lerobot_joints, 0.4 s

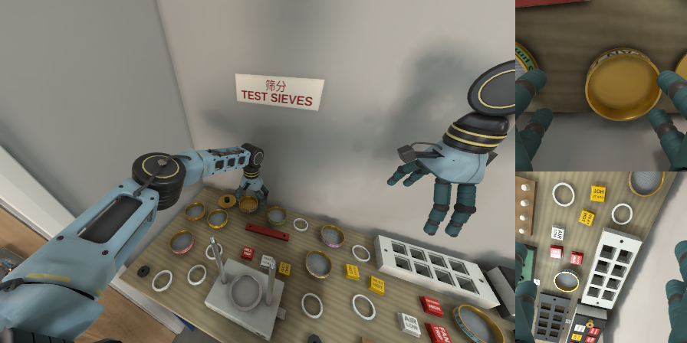R joints 118 52 -94 96 109 -106 37, 463 -241 332, 0 0 -100, 99 17 -1, 112, tips 19 -66 131, 19 66 131, -19 66 131, -19 -66 131. L joints 92 16 -116 47 109 -73 -69, 614 171 69, 0 0 -100, 13 99 0, 86, tips 19 52 131, 19 -51 131, -19 -51 131, -19 51 131. Torso joints 689. Base. Camera 138 21 602, 77 20 -61, 25 -97 0
{"right_j1.pos": 117.7, "right_j2.pos": 51.6, "right_j3.pos": -94.2, "right_j4.pos": 96.4, "right_j5.pos": 109.3, "right_j6.pos": -105.6, "right_j7.pos": 37.1, "right_grip.pos": 100, "right_thumb_x.pos": 18.6, "right_thumb_y.pos": -66.0, "right_thumb_z.pos": 131.1, "right_index_x.pos": 18.6, "right_index_y.pos": 65.8, "right_index_z.pos": 131.2, "right_middle_x.pos": -18.6, "right_middle_y.pos": 65.9, "right_middle_z.pos": 131.2, "right_ring_x.pos": -18.6, "right_ring_y.pos": -65.9, "right_ring_z.pos": 131.1, "left_j1.pos": 91.7, "left_j2.pos": 15.7, "left_j3.pos": -115.9, "left_j4.pos": 47.1, "left_j5.pos": 109.0, "left_j6.pos": -72.9, "left_j7.pos": -69.4, "left_grip.pos": 77, "left_thumb_x.pos": 18.6, "left_thumb_y.pos": 51.5, "left_thumb_z.pos": 130.9, "left_index_x.pos": 18.6, "left_index_y.pos": -50.8, "left_index_z.pos": 131.5, "left_middle_x.pos": -18.6, "left_middle_y.pos": -50.8, "left_middle_z.pos": 131.5, "left_ring_x.pos": -18.6, "left_ring_y.pos": 50.8, "left_ring_z.pos": 131.5, "t1.pos": 688.8, "forward.pos": 0.0, "left.pos": 0.0, "turn_left.pos": 0.0}

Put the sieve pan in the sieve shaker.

{"right_j1.pos": 117.7, "right_j2.pos": 51.6, "right_j3.pos": -94.2, "right_j4.pos": 96.4, "right_j5.pos": 109.3, "right_j6.pos": -105.6, "right_j7.pos": 37.1, "right_grip.pos": 100, "right_thumb_x.pos": 18.6, "right_thumb_y.pos": -65.8, "right_thumb_z.pos": 131.2, "right_index_x.pos": 18.6, "right_index_y.pos": 65.7, "right_index_z.pos": 131.2, "right_middle_x.pos": -18.6, "right_middle_y.pos": 65.7, "right_middle_z.pos": 131.2, "right_ring_x.pos": -18.6, "right_ring_y.pos": -65.7, "right_ring_z.pos": 131.2, "left_j1.pos": 90.8, "left_j2.pos": 15.3, "left_j3.pos": -115.1, "left_j4.pos": 42.7, "left_j5.pos": 109.2, "left_j6.pos": -74.0, "left_j7.pos": -73.0, "left_grip.pos": 77, "left_thumb_x.pos": 18.6, "left_thumb_y.pos": 51.1, "left_thumb_z.pos": 131.7, "left_index_x.pos": 18.6, "left_index_y.pos": -50.6, "left_index_z.pos": 131.7, "left_middle_x.pos": -18.6, "left_middle_y.pos": -50.6, "left_middle_z.pos": 131.7, "left_ring_x.pos": -18.6, "left_ring_y.pos": 50.6, "left_ring_z.pos": 131.7, "t1.pos": 688.8, "forward.pos": -0.1, "left.pos": 0.0, "turn_left.pos": 0.0}
